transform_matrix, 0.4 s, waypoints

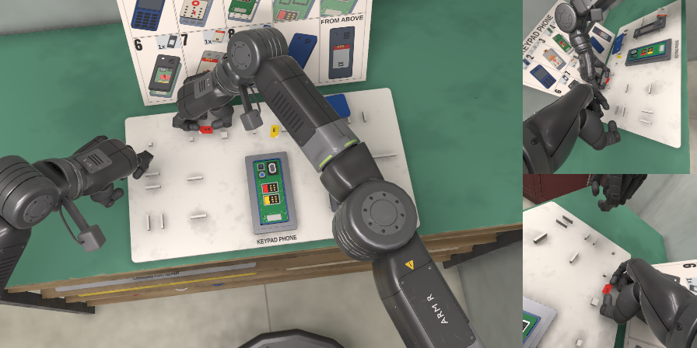R 627 101 11, -9 -2 -100, 4 100 -2, 10, tips 18 29 106, 17 64 108, 6 44 68, -10 41 61, -21 40 55. L 512 231 85, -1 0 -100, -64 76 1, 13, tips 18 -27 107, 17 -67 108, 7 -43 74, -10 -40 66, -21 -39 59. Base. Camera 250 44 892, 30 -3 -95, -13 -99 -1
right matrix: -0.995 0.035 -0.089 0.627 0.037 0.999 -0.018 0.101 0.089 -0.021 -0.996 0.011; gripper: 0.010; thumb: 0.018 0.029 0.106; index: 0.017 0.064 0.108; middle: 0.006 0.044 0.068; ring: -0.010 0.041 0.061; little: -0.021 0.040 0.055
left matrix: -0.764 -0.645 -0.006 0.512 -0.645 0.764 0.003 0.231 0.003 0.006 -1.000 0.085; gripper: 0.013; thumb: 0.018 -0.027 0.107; index: 0.017 -0.067 0.108; middle: 0.007 -0.043 0.074; ring: -0.010 -0.040 0.066; little: -0.021 -0.039 0.059
base: 0.000 0.000 0.000

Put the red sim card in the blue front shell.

right matrix: -0.977 0.196 -0.084 0.618 0.198 0.980 -0.008 0.096 0.081 -0.024 -0.996 0.029; gripper: 0.008; thumb: 0.018 0.030 0.106; index: 0.018 0.061 0.107; little: -0.021 0.039 0.056
left matrix: -0.764 -0.645 -0.006 0.512 -0.645 0.764 0.002 0.231 0.003 0.006 -1.000 0.085; ring: -0.010 -0.040 0.065
